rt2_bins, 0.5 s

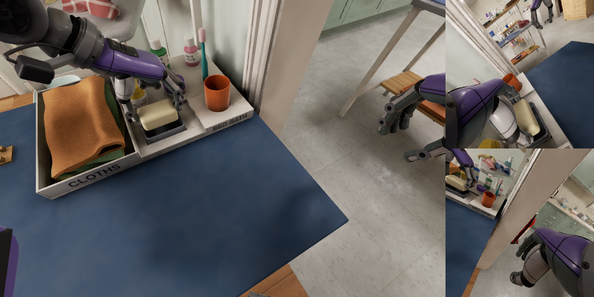R 405 -228 122, 0 0 -100, 94 35 0, 34, tips 15 22 124, 21 71 126, 4 71 125, -12 72 122. L 459 179 77, 0 0 -100, -59 81 0, 67, tips 15 -5 124, 24 -87 125, 6 -88 125, -10 -43 56. Base. Head 8 56. Camera 198 10 355, 55 8 -83, 14 -99 0

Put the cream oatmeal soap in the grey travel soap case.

0 128 128 128 128 128 128 165 128 128 128 128 128 128 128 128 128 128 128 128 128 128 122 128 128 128 115 128 128 128 128 128 128 128 128 128 128 128 128 128 128 128 128 128
